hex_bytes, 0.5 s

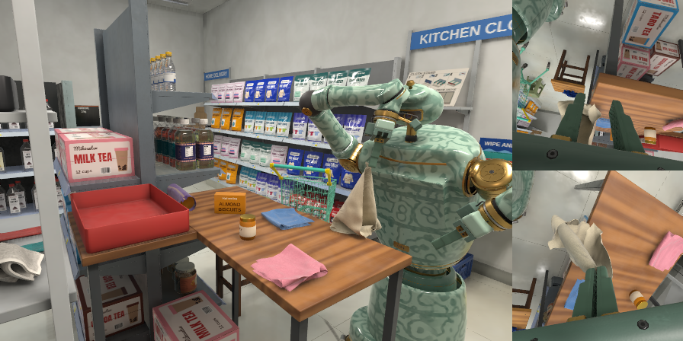R 345 156 893, -25 95 -17, -27 -23 -93, 2. L 453 309 693, -41 71 57, -82 -1 -58, 32. Base. Camera 374, 0 20 98, 100 -2 0

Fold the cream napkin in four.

81B915A5B84A83978DFFF7F38248137DB9A5751B68800800800
